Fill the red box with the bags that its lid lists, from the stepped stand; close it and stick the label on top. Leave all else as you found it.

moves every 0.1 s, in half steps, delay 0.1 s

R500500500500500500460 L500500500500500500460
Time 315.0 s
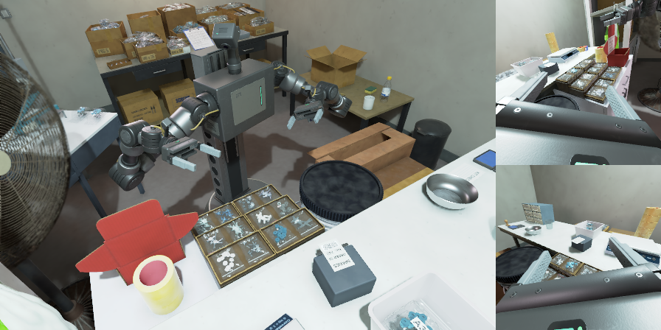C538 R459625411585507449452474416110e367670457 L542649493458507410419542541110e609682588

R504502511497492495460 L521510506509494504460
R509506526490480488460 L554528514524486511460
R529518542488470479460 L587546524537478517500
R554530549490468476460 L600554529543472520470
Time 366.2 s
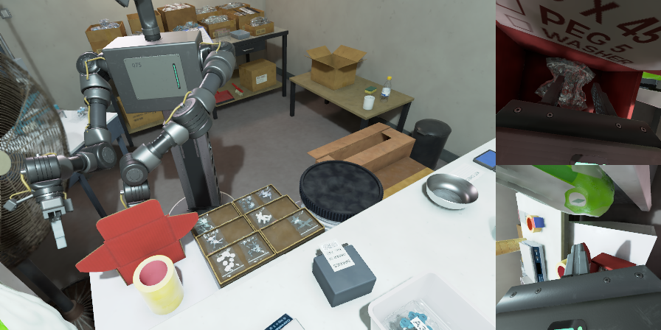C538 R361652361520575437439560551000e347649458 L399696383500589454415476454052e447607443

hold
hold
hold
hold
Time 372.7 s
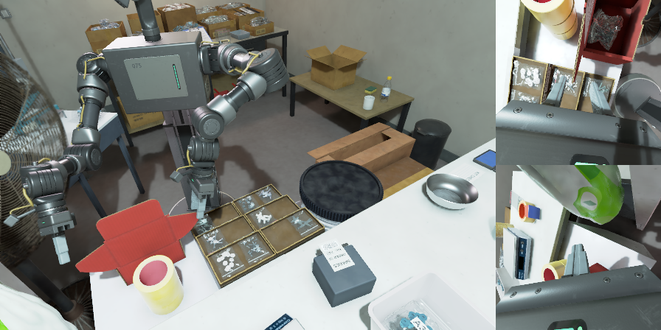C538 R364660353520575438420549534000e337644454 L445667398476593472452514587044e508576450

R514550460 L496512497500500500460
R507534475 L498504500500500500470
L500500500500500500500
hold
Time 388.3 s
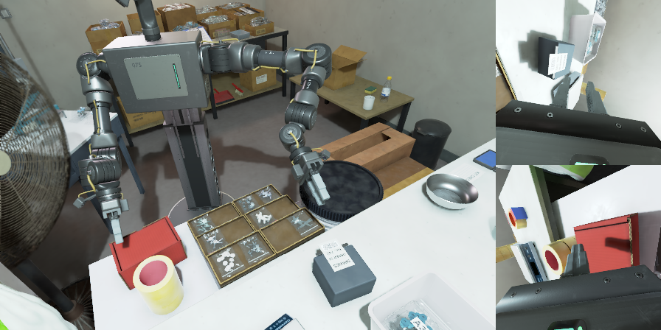C538 R389670376515577438457562566000e346660469 L539644382529540413513409462030e552588493

L500584469
L500588469
L500580469500502500500
L502564468
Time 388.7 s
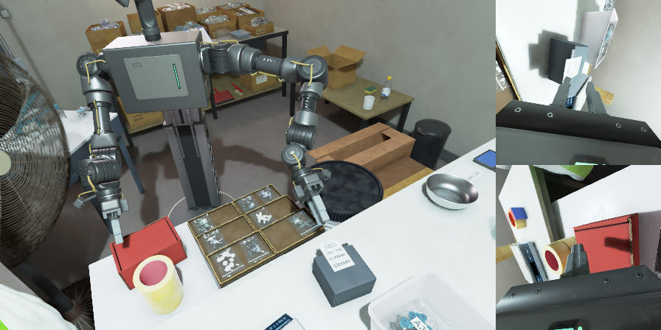C538 R389670376515577438457562566000e346660469 L539662375527541413512409461030e548596485

L506544467500502500500
L509528463
L511520463500500500470
L507512473
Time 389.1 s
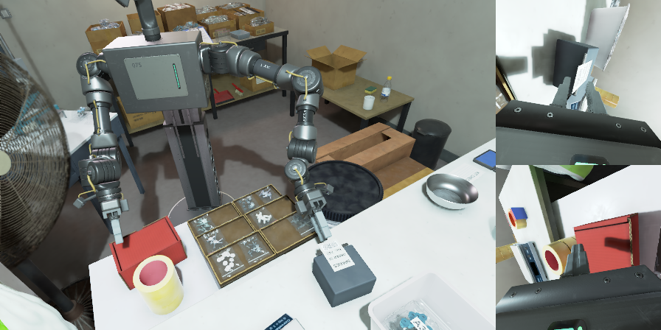C538 R389670376515577438457562566000e346660469 L541670369526541413512409461030e543602479

L505506487
hold
hold
hold
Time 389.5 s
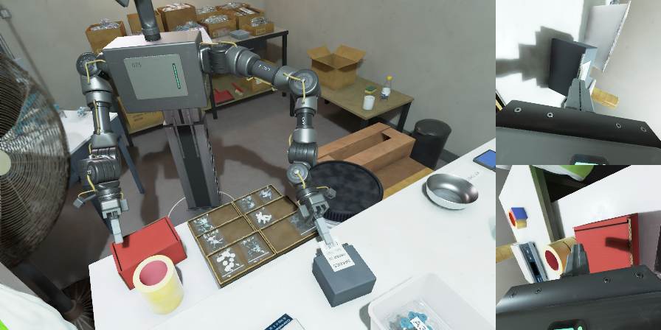C538 R389670376515577438457562566000e346660469 L542670366527540412512408462000e540603476

hold
L500510502
hold
hold
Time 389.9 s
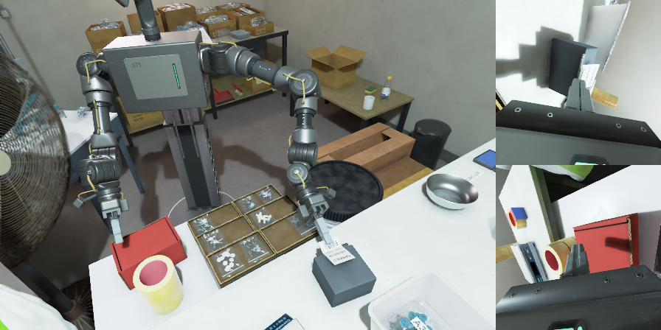C538 R389670376515577438457562566000e346660469 L542670366527539412512408463000e540604476

hold
L497502516
L490494531
L483484548504502501500
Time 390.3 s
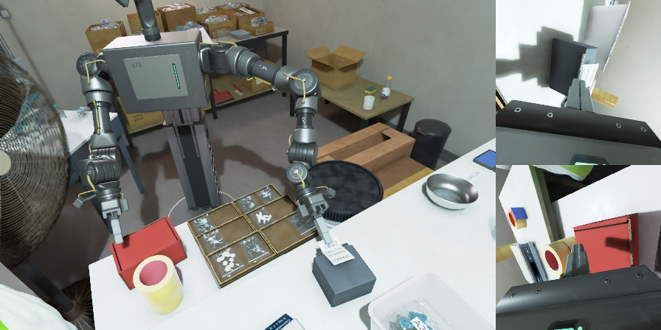C538 R389670376515577438457562566000e346660469 L541670367527540412512408462000e541604476

L478474555502504500500
L467470569502508500500
L457462577500512500500
L443462579498516500500
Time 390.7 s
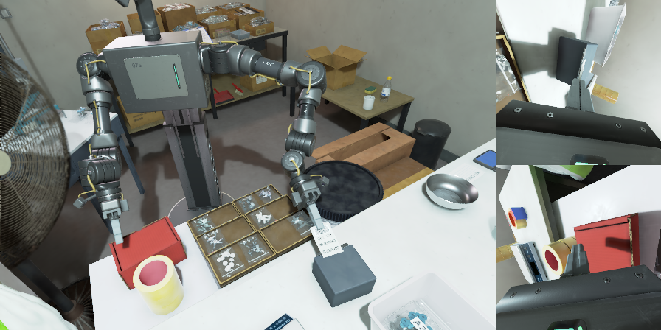C538 R389670376515577438457562566000e346660469 L536666378524541412511409460000e547600484

L429468574498520500500
L408476566498528502500
L391482559497536504500
L378486555495542503500
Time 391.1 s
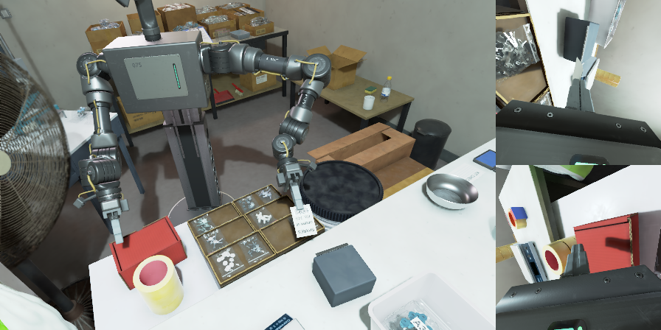C538 R389670376515577438457562566000e346660469 L522660391511540409505408460000e553598495

L372490552495544503500
L371492547493544503500
L370492543495544503500
L367494536495544503500
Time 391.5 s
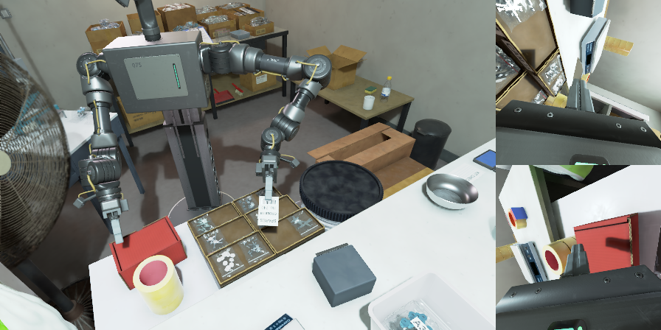C538 R389670376515577438457562566000e346660469 L499658401485537408496407463000e554600499

L369496528495542503500e482512464
L366500518498540500500e473506446
L366500508503538496500e466494433
L366504497507536493500
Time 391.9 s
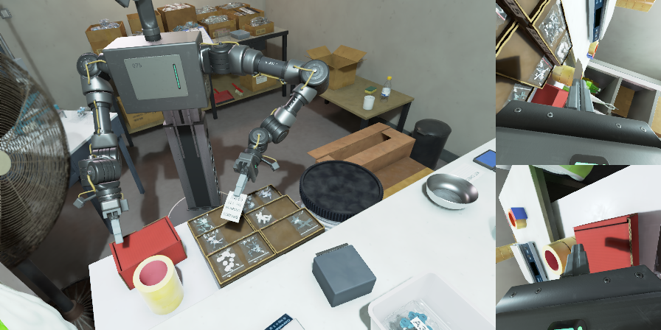C538 R389670376515577438457562566000e346661469 L474658405461535415487406467000e551602493

L368506490510536492500
L369508480508534489500
L373508472508532489500e424478405
L376510469508532489500e414474405
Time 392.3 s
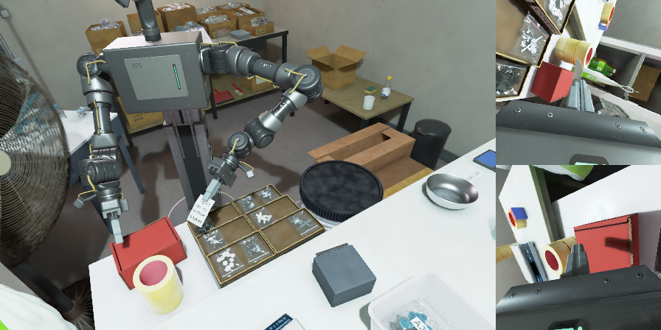C538 R389670376515577438457562566000e347661469 L449659403445542428475409466000e542600477

L378508469510532490500e411472412
L375510471510532490500e402478417
L377510471508532491500e398480424
L387508473508528491500
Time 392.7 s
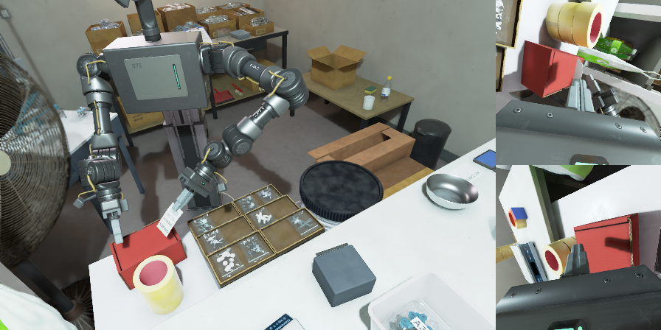C538 R389670376515577438457562566000e347661469 L426661396435550443462413468000e525596460

L407506477505524493500
L441504487505514495500
L476502496
hold
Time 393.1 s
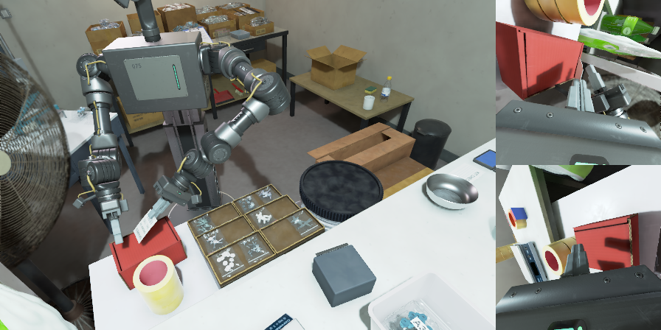C538 R389670376515577438457562566000e347661469 L410662392430555454454416470000e509594450

L502498500
hold
L493508497
L481524490500502500500
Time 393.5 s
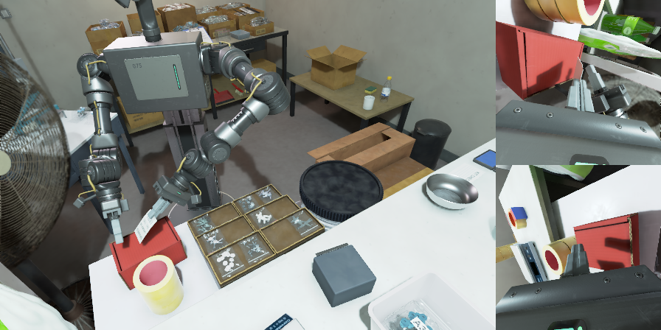C538 R389670376515577438457562566000e347661469 L410662392430555454454416470000e509594449

L472540485
L467546480
L473548483
L485546491
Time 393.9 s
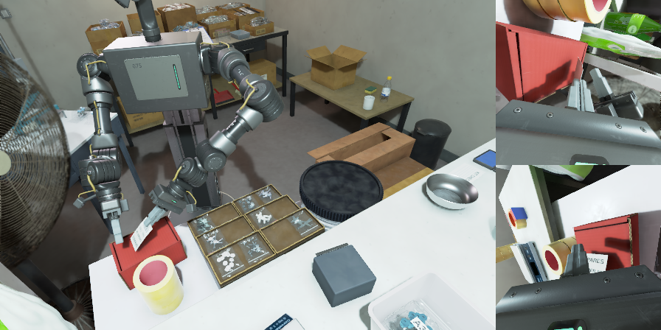C538 R389670376515577438457562566000e347661469 L405669389429555455454416470000e503598447

R507508507 L500542500
R523526517 L511538506e501524504
R534542525 L513538508e501520504
R534552523500502500500 L513534506
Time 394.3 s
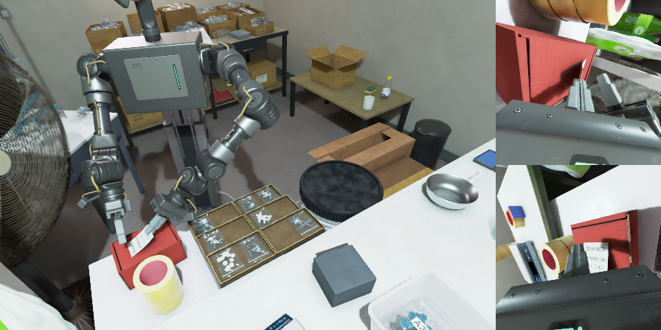C538 R391673378515577438457562566000e346662469 L405677389429555455454416470000e501605447

R525552517 L507530505
R514552511
R507540505
hold
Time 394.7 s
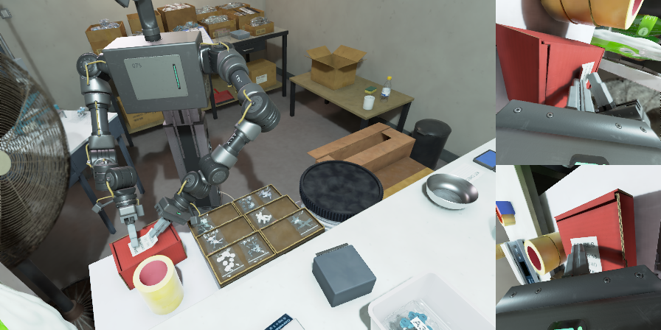C538 R396682381515577438458562567000e341663471 L406682390429555455454416471000e501608448

R502514502
L500498500
hold
hold
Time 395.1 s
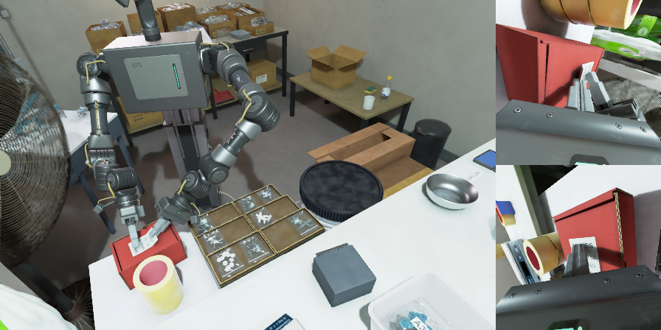C538 R396683381515576437458563566000e340663471 L406681390430555454454416471000e501608448

hold
L500500500500502500512
L500498500
L500494500
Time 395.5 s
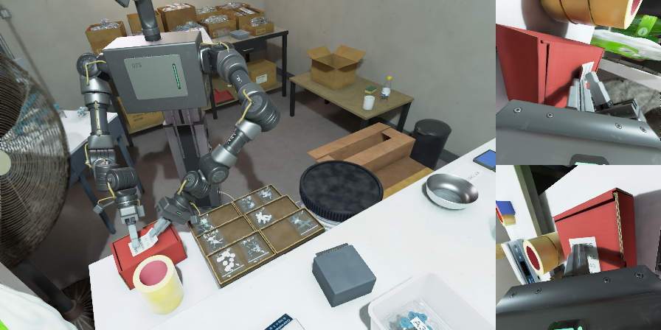C538 R396683381515576437459563566000e340663471 L406681390430555454454416471000e501608448

L504494503
L520496512502500500500
L539494521502500500532
L554484528
